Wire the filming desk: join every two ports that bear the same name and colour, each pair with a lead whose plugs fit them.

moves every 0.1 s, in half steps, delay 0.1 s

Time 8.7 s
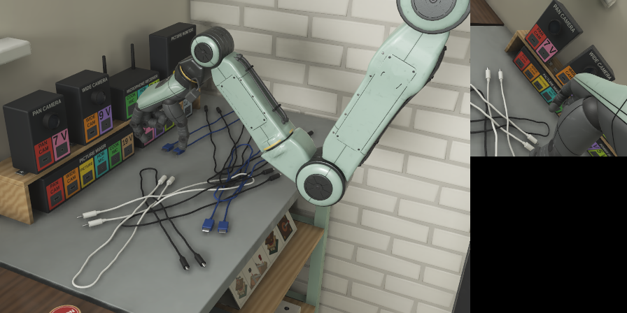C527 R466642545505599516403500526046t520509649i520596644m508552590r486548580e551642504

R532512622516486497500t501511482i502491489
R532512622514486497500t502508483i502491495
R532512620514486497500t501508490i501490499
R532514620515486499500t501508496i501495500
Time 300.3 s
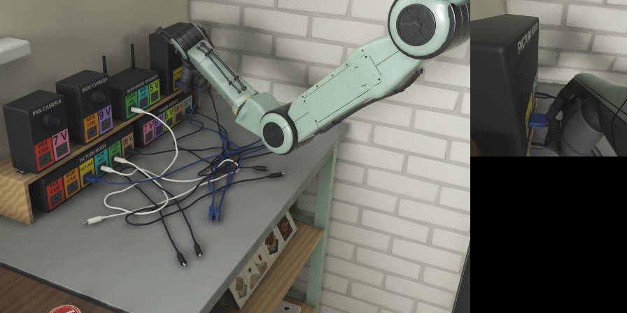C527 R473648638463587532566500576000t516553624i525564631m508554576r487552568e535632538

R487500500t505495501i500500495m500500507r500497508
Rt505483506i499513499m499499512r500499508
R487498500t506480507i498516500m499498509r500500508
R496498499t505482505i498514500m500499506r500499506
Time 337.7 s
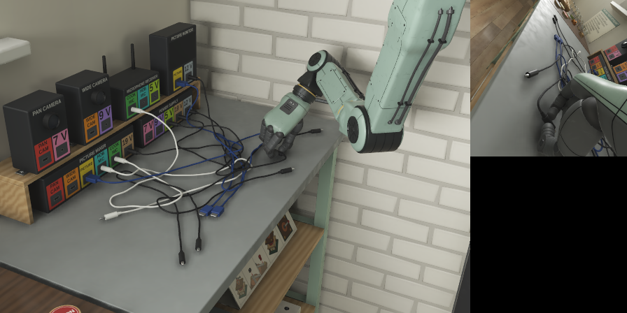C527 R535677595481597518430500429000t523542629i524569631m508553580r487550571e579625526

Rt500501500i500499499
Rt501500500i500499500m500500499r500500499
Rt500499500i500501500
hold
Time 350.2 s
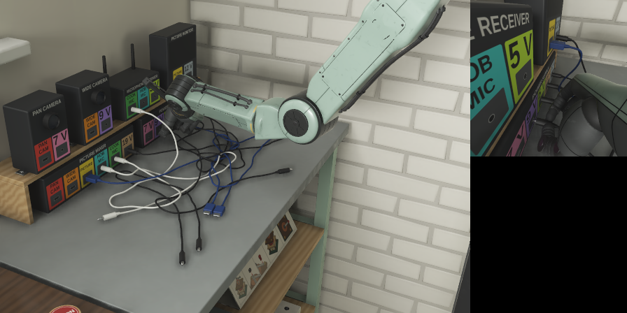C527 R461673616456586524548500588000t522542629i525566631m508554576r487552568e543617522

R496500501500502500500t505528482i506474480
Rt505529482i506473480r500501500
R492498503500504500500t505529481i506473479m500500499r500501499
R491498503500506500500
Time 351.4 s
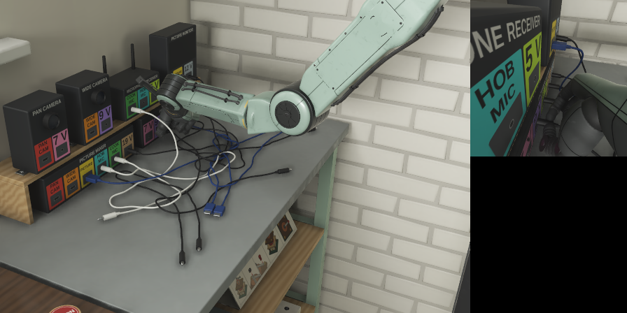C527 R459673616458587527554500584000t520543628i524567632m508554576r487552568e538613524

R495500504
R499500503
R500502500
hold
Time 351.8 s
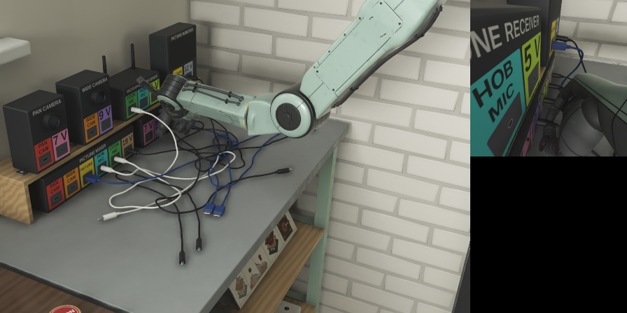C527 R459673616457586527553500584000t521543628i524566632m508554576r487552568e539614523

hold
hold
Rt502515492i503484490
R497500503t500501500i500499500
R495500504t500499500i500501500
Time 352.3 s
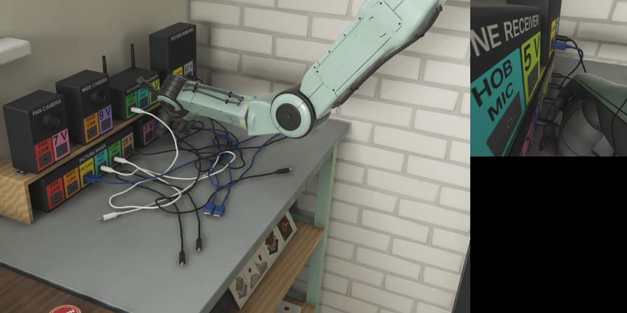C527 R459673616457586527554500584000t521543629i525566632m508554576r487552568e539614523

hold
R498502501t501499500i500501500
R507502496t500499500i499501500
R522500489t501495500i499505500m500500501r500500501
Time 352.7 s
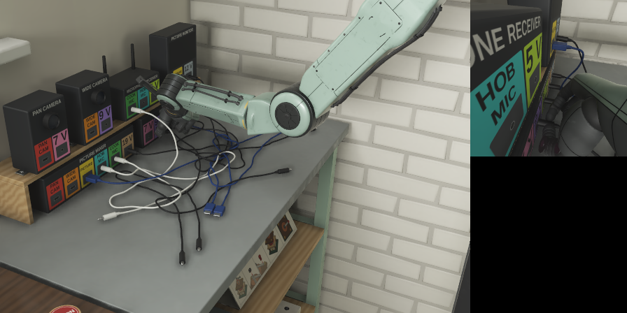C527 R458673617457586527554500584000t521542629i525568632m508554576r487552568e539614523

R534494482t501492500i499510498m500499506r500498505
R543478477t501494500i499508498m500498509r500497508
R545464477t501499500i500503499m500498509r500497508
R539458483t500503500m499500507r500499506
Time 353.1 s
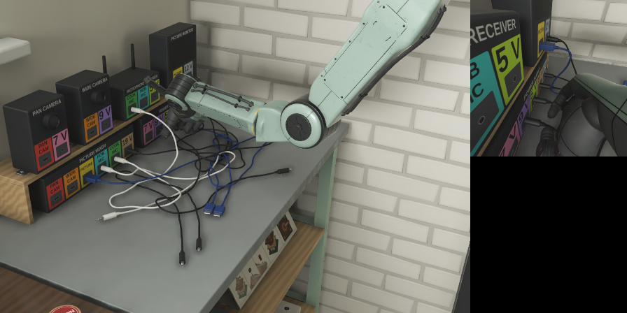C527 R465670613457586527554500584010t522535629i524576631m508552581r487550572e545619519

R528462489t500503500m499501505r500500504
R515478493i500499500r500500503
Rm500500502
hold
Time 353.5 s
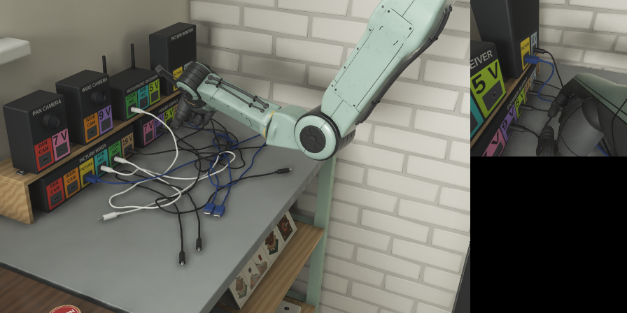C527 R471663610457586527554500584007t522538629i524576631m508552588r487549579e551623515

hold
R508484487500498500500t500498500i499502500
R519470468500492500500
R525468448500476500500t500498500i500502500
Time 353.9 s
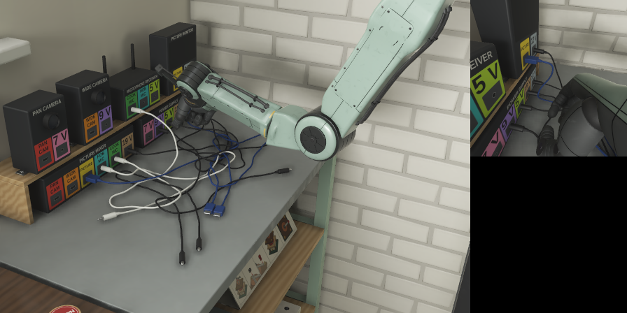C527 R472662609457586527553500585007t522538629i524576631m508552589r487548579e552623514

R523472431501458502500
R521478419501446502500
R519484411500440500500
R518488408500438500500
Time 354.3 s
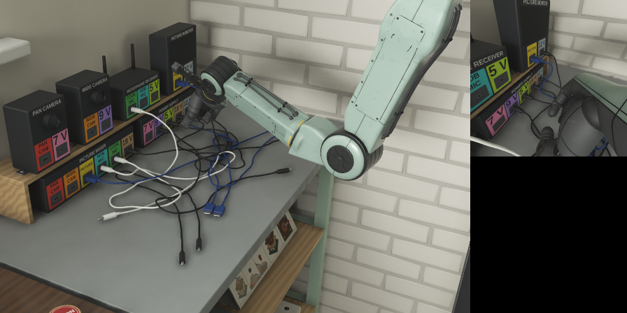C527 R477655594451586514528500596010t522536629i524577631m508552589r487548579e566629505

R515492406501440502500
R513496405499440503500
R513498405499438503500
R513500405499438503500
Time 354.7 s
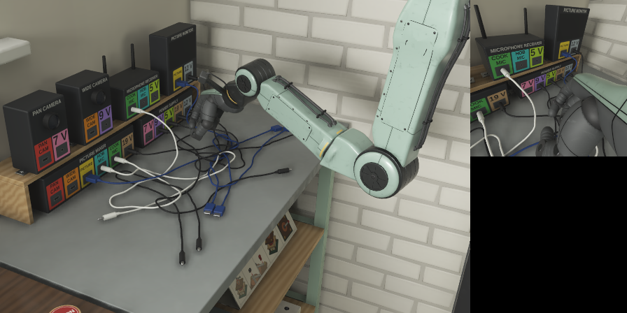C527 R480653572450586492483499598010t522536629i524578631m508552589r487548579e580632494

R511502406498438501500
R510504404498438501500
R510506404496440501500
R510510404496440501500
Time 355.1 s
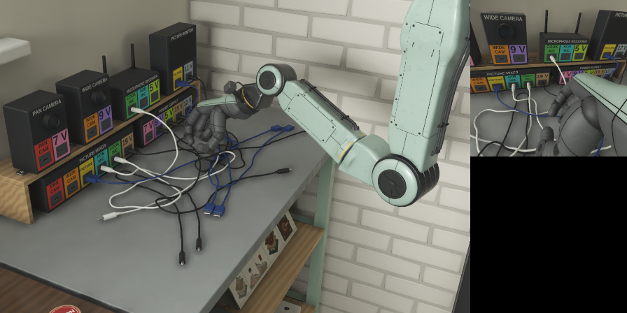C527 R483654550459586470441499580010t522536629i524578631m508552589r487548579e587633488

R508510404498438501500
R506514403498438501500
R506516403496438499500
R506520403496440499500
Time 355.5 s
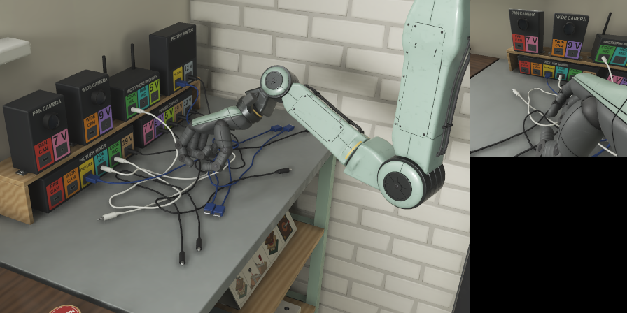C527 R486656528476586455411499546010t522536629i524578631m508552589r487548579e588632487

R506526405497442499500
R506530416497450499500
R504532431496462501500
R501532453498480501500
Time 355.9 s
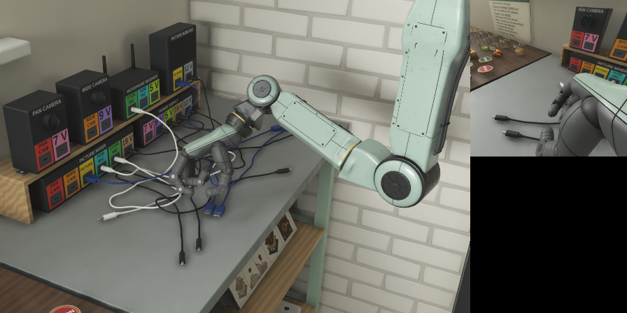C527 R488661508497586448400500506010t522536629i524578631m508552589r487548579e587633488

R501530472
R502518487
R501506497498500501500
hold
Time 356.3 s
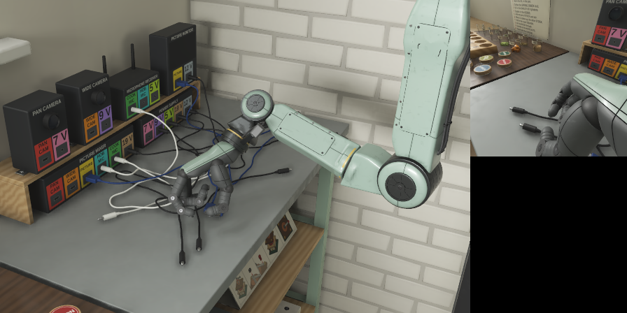C527 R489667501502585448400500497010t522536629i524578631m508552589r487548579e588633487

hold
R499508490
R497516478
R497526467
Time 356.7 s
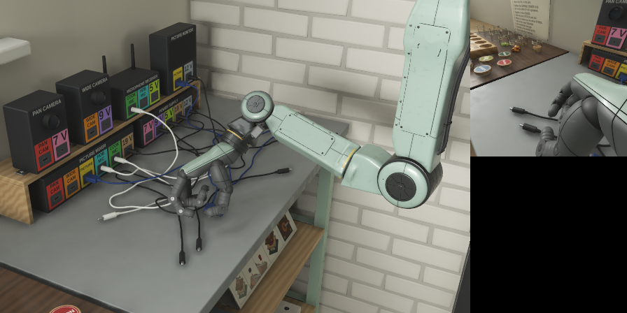C527 R489667500501585447400500497010t522536629i524578631m508552589r487548579e589632487

R498534463
R499538471500500500500
R499536484
R499530492
